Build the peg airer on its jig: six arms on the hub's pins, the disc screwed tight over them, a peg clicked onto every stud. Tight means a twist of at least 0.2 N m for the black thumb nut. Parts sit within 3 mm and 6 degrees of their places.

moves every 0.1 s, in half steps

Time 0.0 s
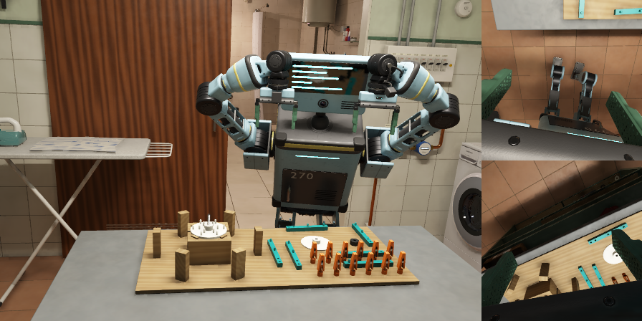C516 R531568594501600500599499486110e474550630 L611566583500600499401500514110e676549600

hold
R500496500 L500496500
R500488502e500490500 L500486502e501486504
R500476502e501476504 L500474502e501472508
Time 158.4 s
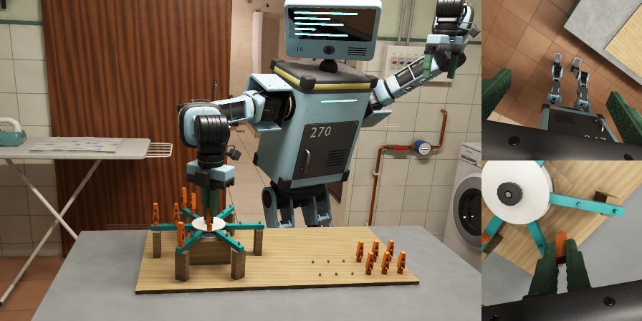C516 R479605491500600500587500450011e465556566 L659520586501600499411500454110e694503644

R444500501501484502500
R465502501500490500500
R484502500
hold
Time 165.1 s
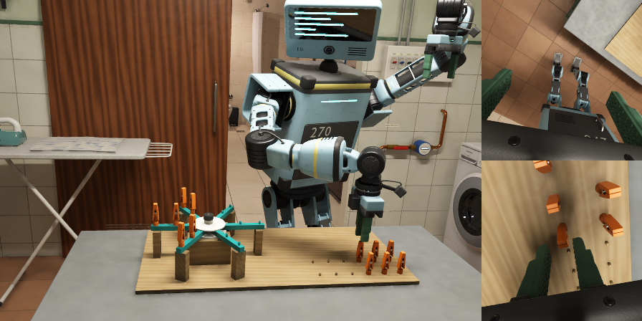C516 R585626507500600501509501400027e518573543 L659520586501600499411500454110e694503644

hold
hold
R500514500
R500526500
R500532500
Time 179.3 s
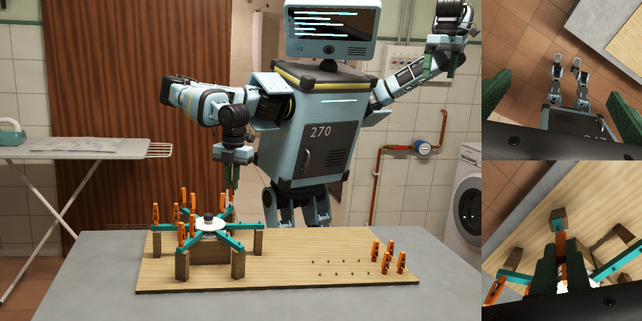C516 R495605543500600500591500458011e446540601 L659520586500600499411500454110e694503644

hold
hold
hold
R501506502
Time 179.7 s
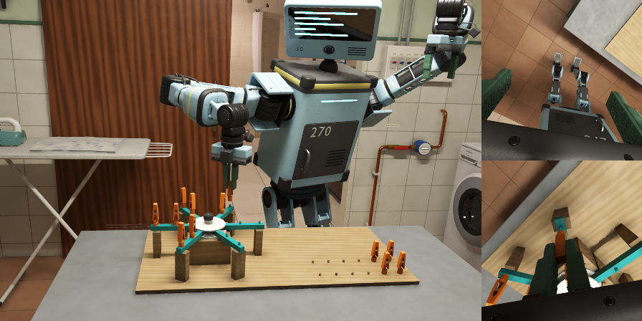C516 R494605543500600500591500458011e446540602 L659520586501600499411500454110e694503644

R501514504
R501518504
R501518502
R500516500
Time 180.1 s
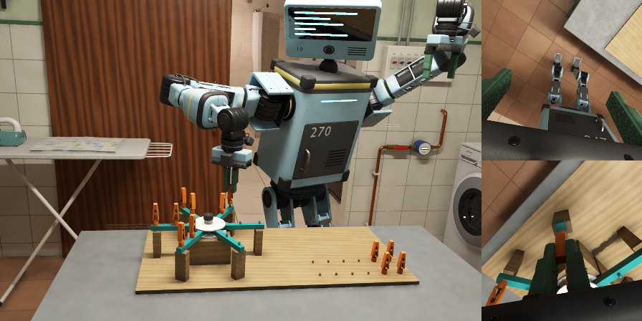C516 R495608544500600500591501458011e446540601 L659520586501600499411500454110e694503644

R500514500
R499516498
R499518498
R499520498
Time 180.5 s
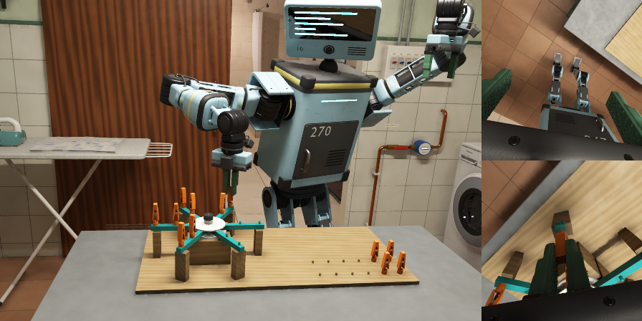C516 R495610544499600500591501458011e446540601 L659520586500600499411500454110e694503644

R499522498
hold
R499516498
R499506498
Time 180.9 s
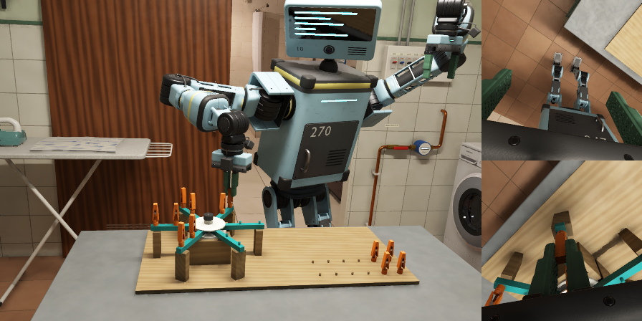C516 R495611544499600500591501458011e446540601 L659520586500600499411500454110e694503644

R500498500
R500496500
hold
hold
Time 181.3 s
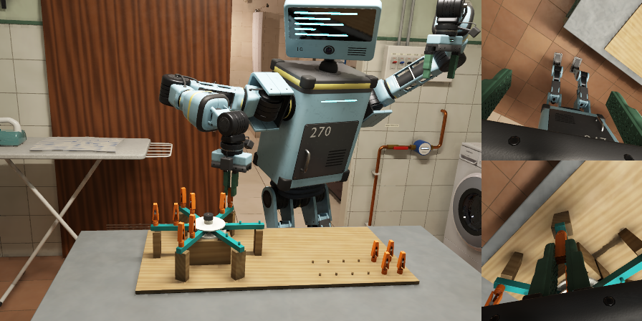C516 R495610544500600500591500458011e446540601 L659520586501600499411500454110e694503644

hold
R500496500
R499494498
hold
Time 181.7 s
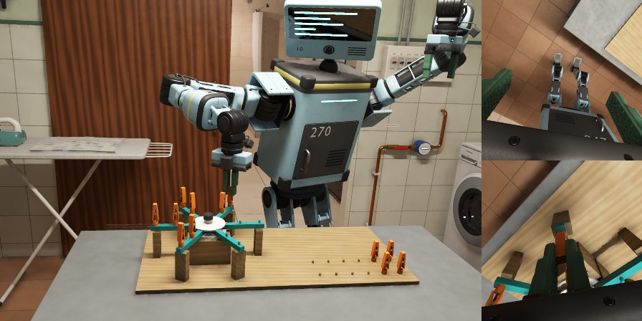C516 R495610544500600501591500458011e446540601 L659520586501600499411500454110e694503644

R500498500
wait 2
R500504500
R500508500500500500516
R500508500
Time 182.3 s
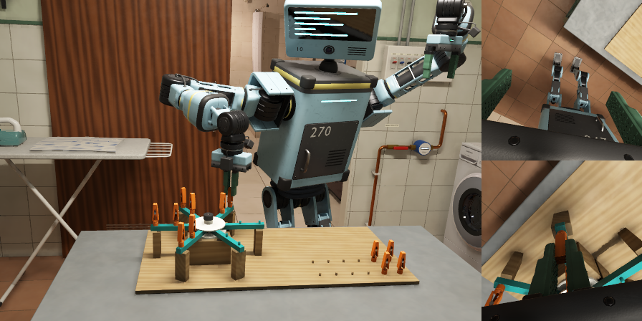C516 R495611544500600500591500458011e446540601 L659520586501600499411500454110e694503644

hold
hold
hold
hold
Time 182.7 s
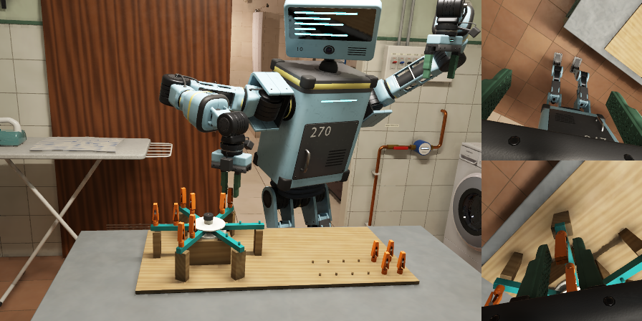C516 R495611544500600500591500458027e446540601 L659520586501600499411500454110e694503644

hold
hold
R500482500
R502462499
R512444497500502500500
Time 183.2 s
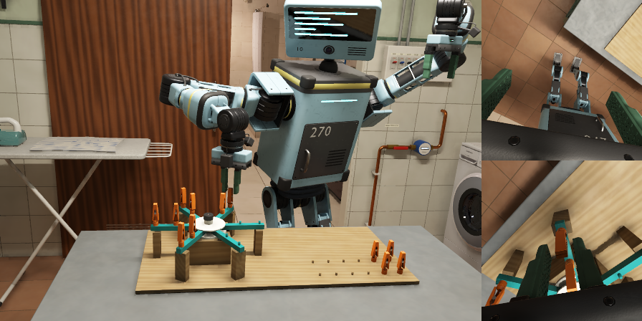C516 R495607544500600500591500458027e446539602 L659520586501600499411500454110e694503644

R525436493500508500500
R549448482500516500500
R574470474500522500500
R593492468500526500500
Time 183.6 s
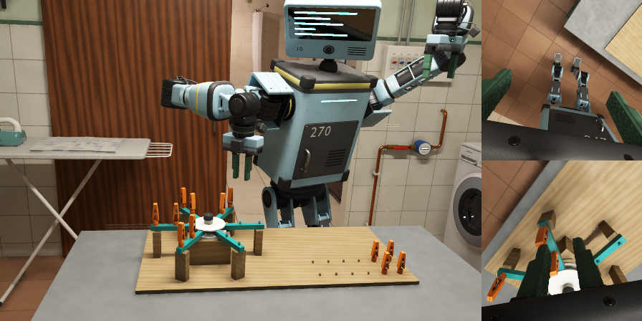C516 R505596540500600500586500449027e448543592 L659520586501600499411500454110e694503644

R600506464500528500500
R602518464500530500500
R603526466500532500500
R603532466500532500500e576550413
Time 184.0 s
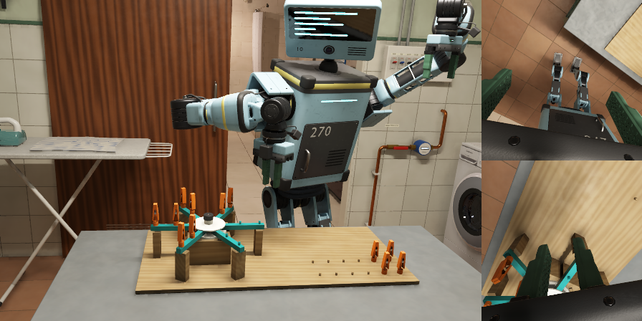C516 R527599532499600500572501431027e461556570 L659520586501600499411500454110e694503644

R603534466500530500500
R602534464499530498500
R603536466499530498500
R601536466498530501500
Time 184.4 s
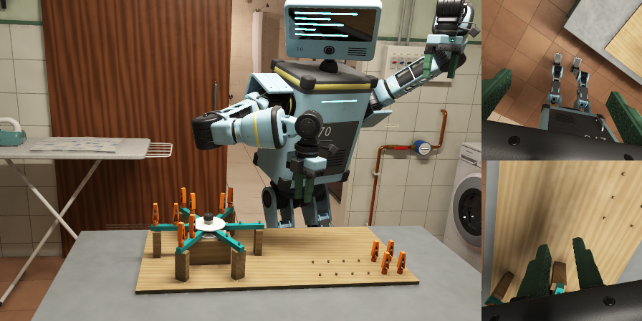C516 R549607525500600501554501416027e480565554 L659520586501600499411500454110e694503644

R601536466498530501500
R603534466499530498500
R602534464499530498500
R602536464498530499500
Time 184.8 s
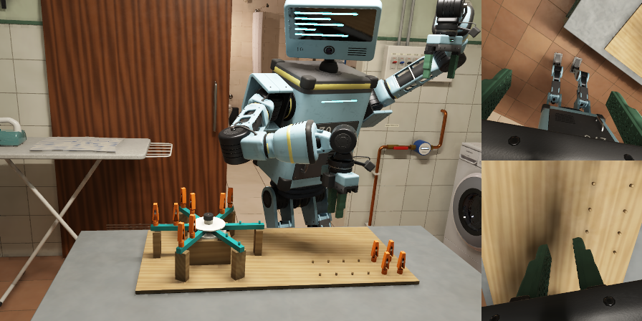C516 R574616516499600501531501405027e507573544 L659520586501600499411500454110e694503644

R600538464498528501500
R592536466500526500500
R583534471499524498500
R561530479498518499500
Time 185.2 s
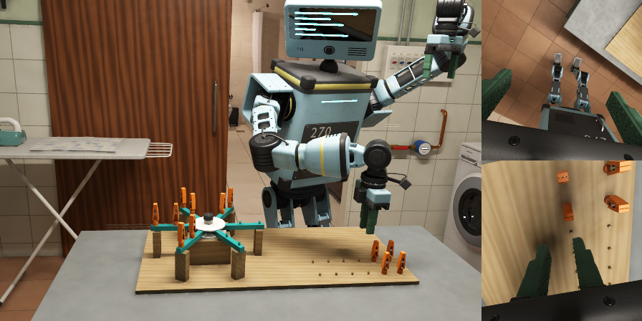C516 R592623510499600501514502401027e523575543 L659520586501600499411500454110e694503644

R536524486498510499500
R514514492498506499500
hold
hold
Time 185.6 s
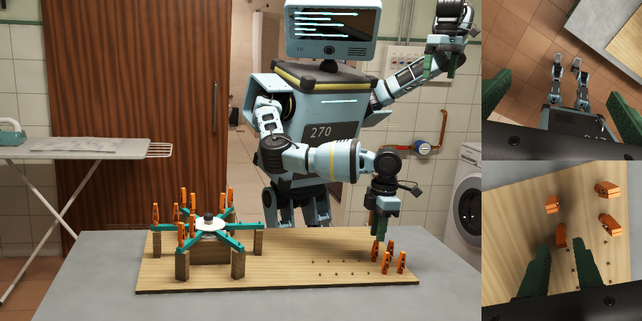C516 R596626508499600500509500400027e529576543 L659520586501600499411500454110e694503644

hold
hold
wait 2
R499500498
hold
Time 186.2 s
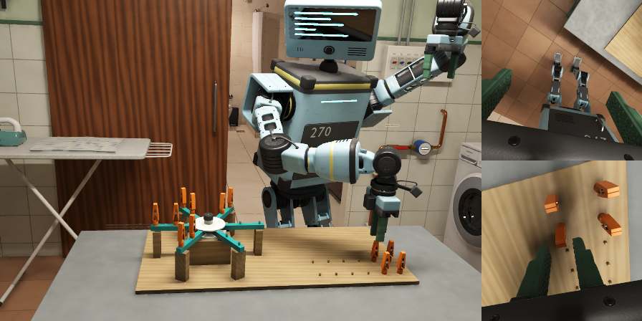C516 R596626508500600500509500400027e528576543 L659520586501600499411500454110e694503644

hold
hold
R500514500
R502528501500502500500
R501532502
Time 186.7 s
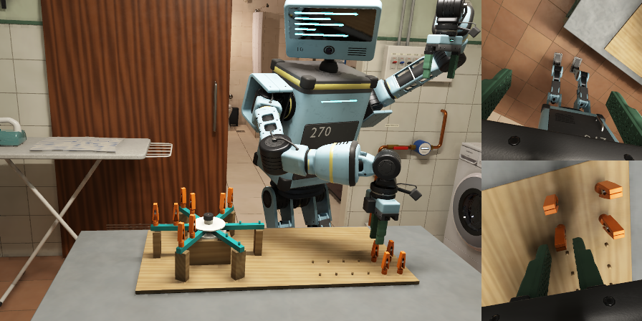C516 R596629508499600500508500400027e529578544 L659520586501600499411500454110e694503644

R500528500
R500522500
R502514499
R500506500
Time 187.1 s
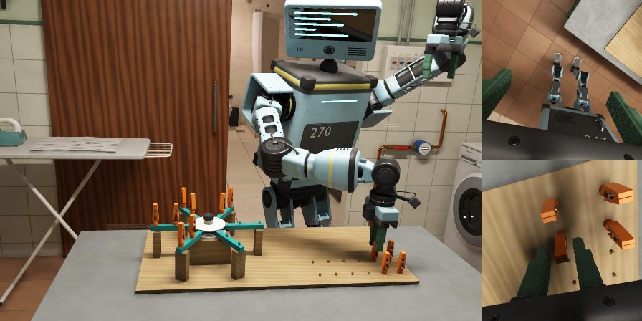C516 R596634508500600500508500400027e529579544 L659520586501600499411500454110e694503644

hold
hold
R500500500500502500473
hold
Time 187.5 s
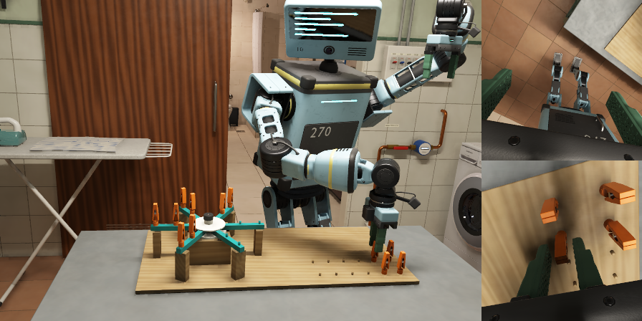C516 R596634508500600500507500400020e529580544 L659520586501600499411500454110e694503644

R500500500500500500500
hold
hold
hold
R500482500
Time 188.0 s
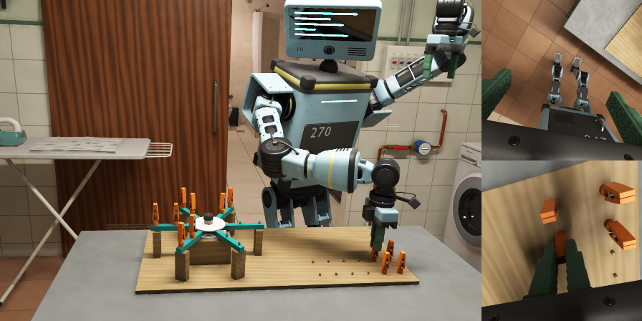C516 R596634508500600500507500400011e529580544 L659520586501600499411500454110e694503644

R498466499
R489458497500502500500
R477462498500506500500
R453462494500514500500
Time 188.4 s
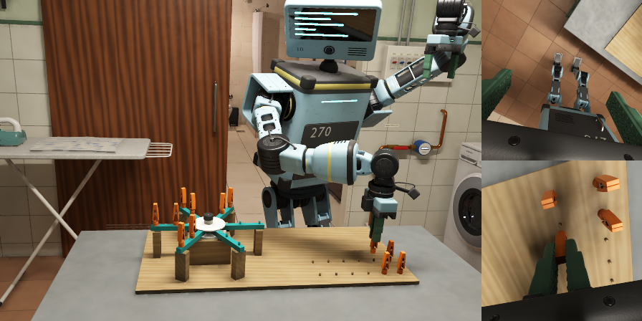C516 R594626508500600500505500400011e526577543 L659520586500600499411500454110e694503644

R431466490502520499500
R409470486502526499500
R396472485500528500500
R394474485501530502500
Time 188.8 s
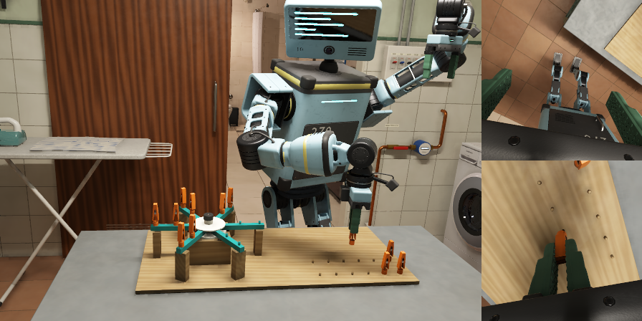C516 R576619505500600500487500401011e510574544 L659520586500600499411500454110e694503644

R394476485501530502500
R394478485500530500500
R392478484502530499500
R392480484502530499500
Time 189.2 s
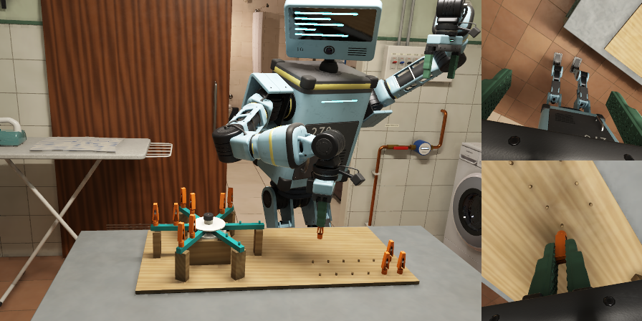C516 R552614502500600500465500406011e492570549 L659520586500600499411500454110e694503644

R392482484500530500500
R394482485501530502500
R396482485501530502500
R394484484500530500500
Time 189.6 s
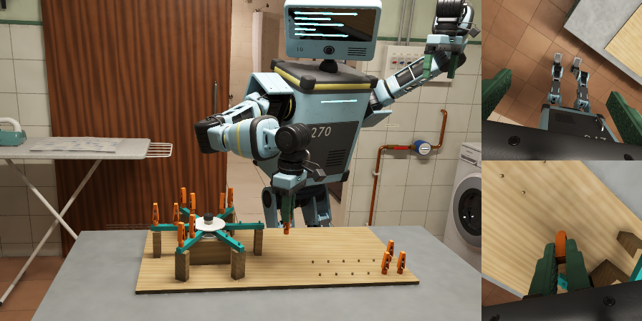C516 R529610499500600500445500417011e479566555 L659520586500600499411500454110e694503644

R392486484500530500500
R394486485500530500500
R398486484500530500500
R407490486501526502500
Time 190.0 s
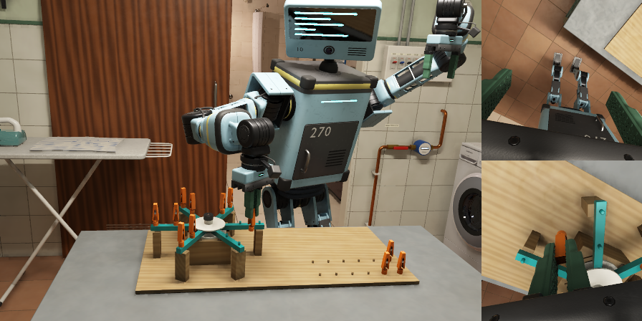C516 R506607496500600500427501432011e469562562 L659520586501600499411500454110e694503644

R420492489501522502500
R444492493498516501500
R467494494498510501500
R485496498
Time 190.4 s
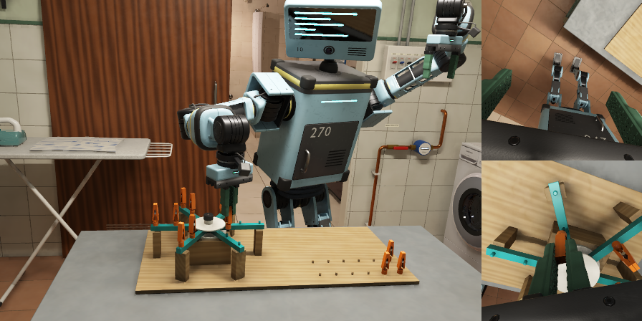C516 R493605494500600500419500441011e466560565 L659520586501600499411500454110e694503644

hold
hold
hold
R502508499
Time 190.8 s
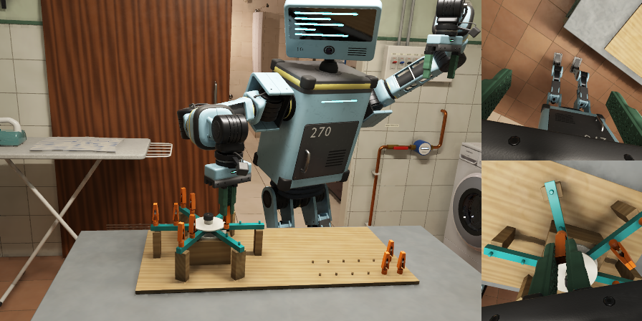C516 R492605494499600500419500442011e466560565 L659520586501600499411500454110e694503644

R503514497
R503518497
R501518498
R500516500
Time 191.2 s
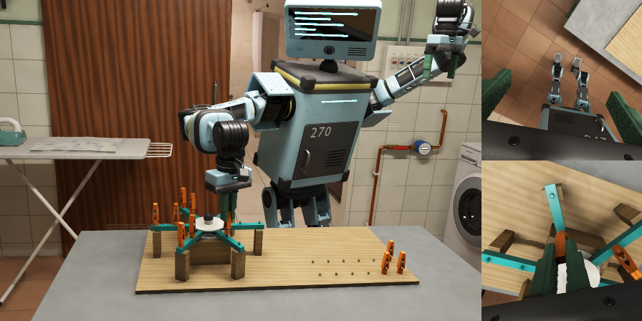C516 R493609493499600500419500442011e466560565 L659520586501600499411500454110e694503644

R500514500
R500514500
R499516498
R499520498
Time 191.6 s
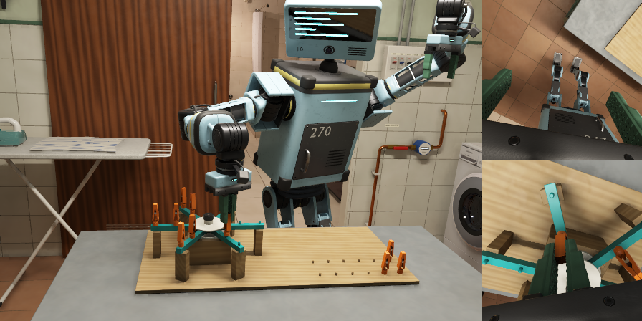C516 R493610494499600500419499442011e466561565 L659520586500600499411500454110e694503644

R499522498
hold
hold
R499502498
R499494498
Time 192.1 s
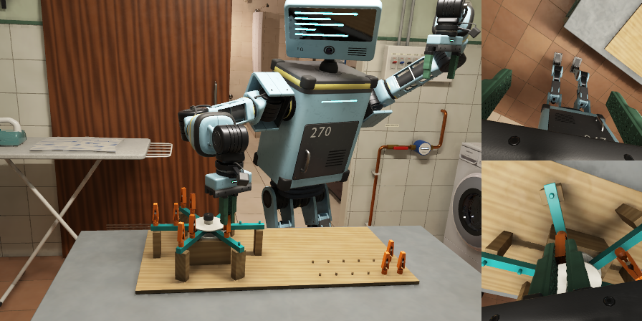C516 R493611493499600500419500442011e466561565 L659520586500600499411500454110e694503643

R500492500
hold
hold
R501496498
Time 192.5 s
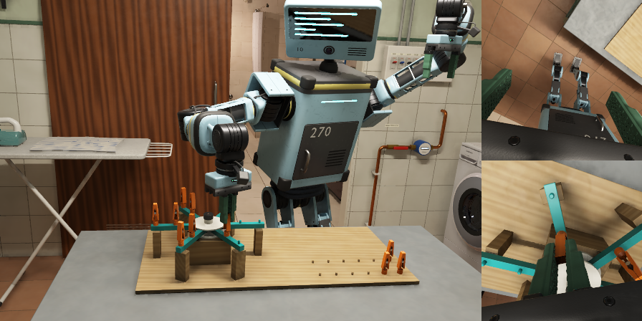C516 R493610494499600500419500442011e466561565 L659519586501600499411500454110e694503644

hold
hold
R502502499
R502506499498500499516
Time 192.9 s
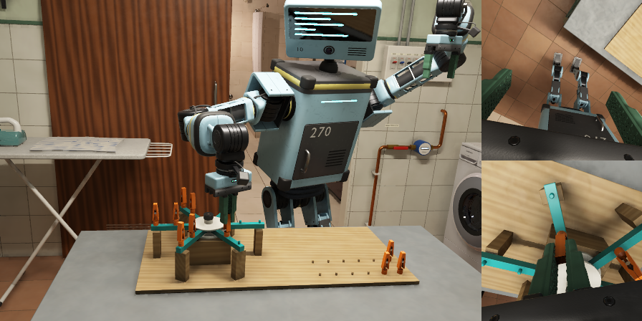C516 R493610494499600500419500442011e466561565 L659520586501600499411500454110e694503644

hold
hold
hold
hold
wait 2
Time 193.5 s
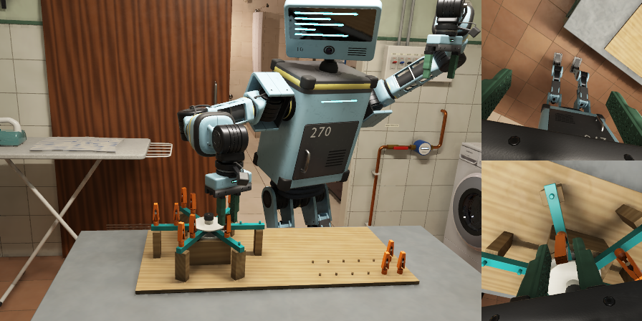C516 R493611493500600499419500442027e466561565 L659520586501600499411500454110e694503644

R500488500
R500474500
R500466500
R502466499
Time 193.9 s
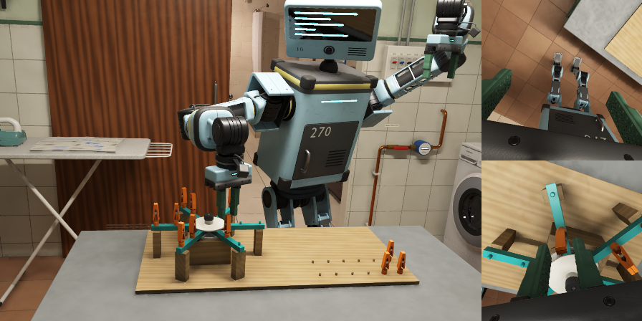C516 R493605493500600499419500442027e466560565 L659520586501600499411500454110e694503644

R510474499502498501500
R525480499502494501500
R549490499500486500500
R572498499500480500500
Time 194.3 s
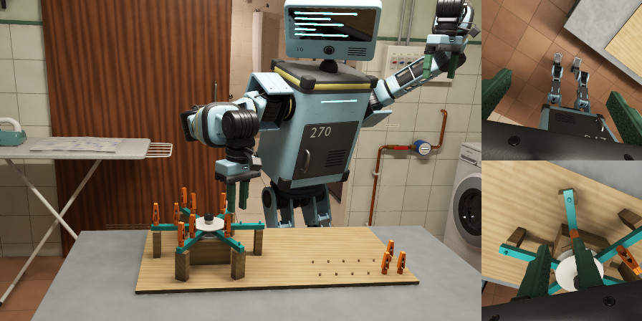C516 R501602493500600500423500436027e469560563 L659520586501600499411500454110e694503644

R589506500500474500500
R601512499500470500500e543512467
R608518499500470500500
R608520499500470500500
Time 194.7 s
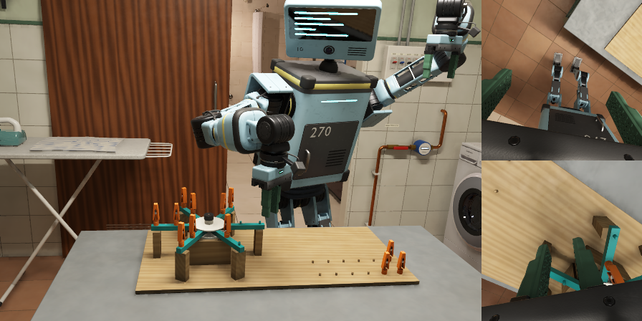C516 R523605493499600500439500421027e478563556 L659520586501600499411500454110e694503644

R608526499500468500500
R608526499500468500500
R608530499500470500500
R608530499499470498500
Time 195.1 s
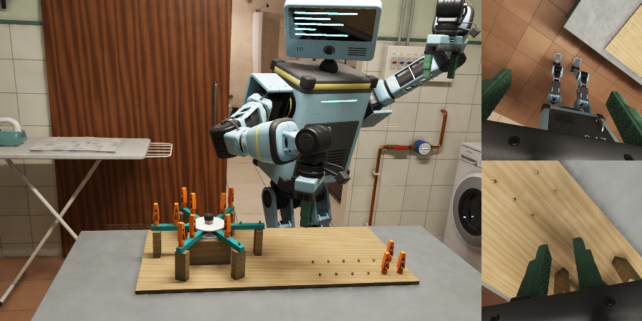C516 R546611493499600500459500409027e492568548 L659520586501600499411500454110e694503644

R608532499499468498500
R608532499500470500500
R608530499500470500500
R608530499500470500500
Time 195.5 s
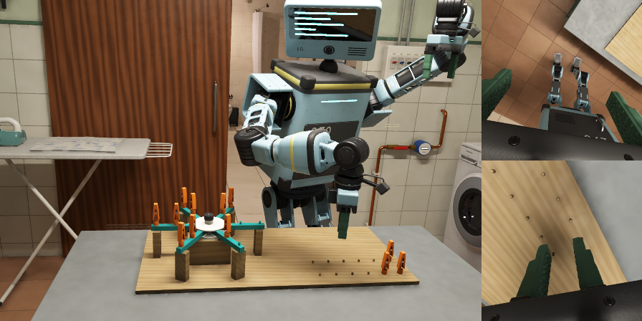C516 R570618492499600501482501402027e511571543 L659520586501600499411500454110e694503644

R608530499500470500500
R605528498499470498500
R595524499499472498500
R579520501498476501500
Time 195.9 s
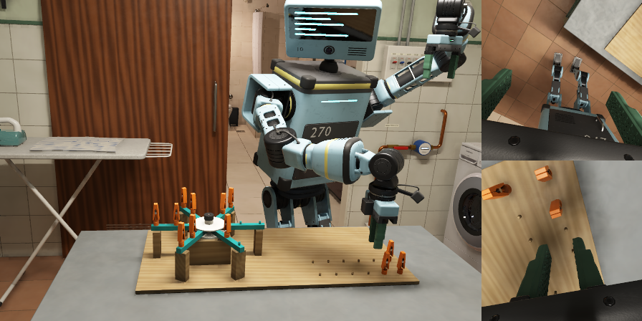C516 R591623492500600501503501400027e532572542 L659520586501600499411500454110e694503644

R556518501498484501500
R533516499499492498500
R514508498499496498500
hold
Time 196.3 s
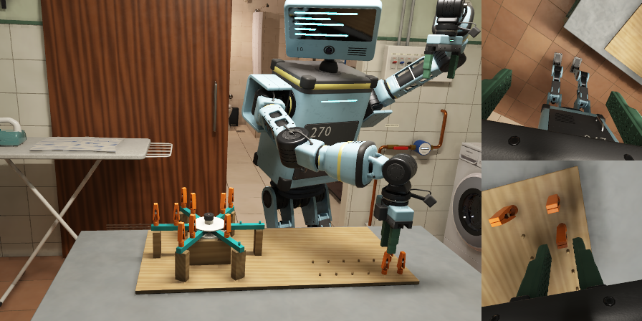C516 R598626492500600501510501400027e541571543 L659520586501600499411500454110e694503644

hold
hold
R500514500
R500526500
R500532500
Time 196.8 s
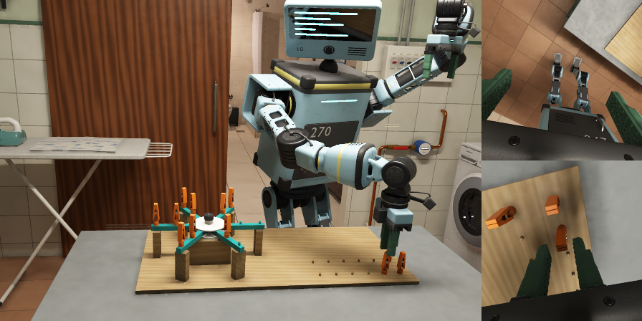C516 R598629492500600500510500400027e541572544 L659520586501600499411500454110e694503644

R499530498
R500522500
R502512499
R500506500
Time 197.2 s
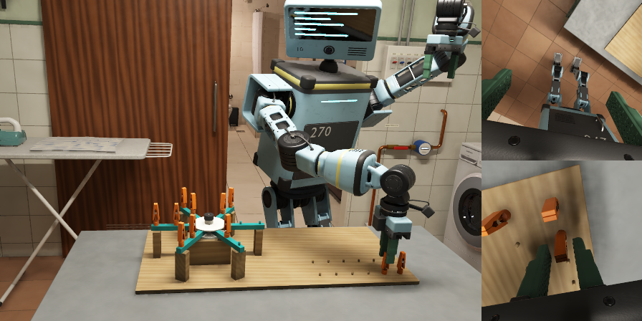C516 R598633492500600500510500400027e542574544 L659520586501600499411500454110e694503644

hold
hold
R500500500500500500473
hold
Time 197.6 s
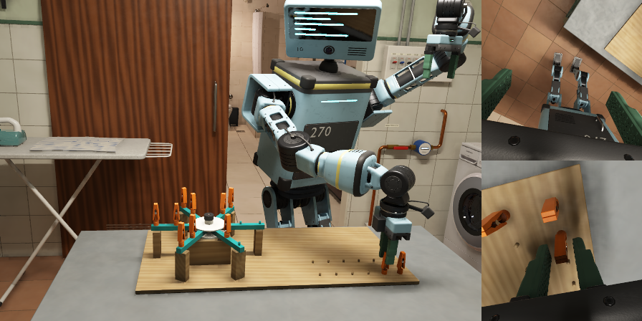C516 R598634492500600500510500400024e542575544 L659520586501600499411500454110e694503644

hold
hold
hold
hold
R500490500
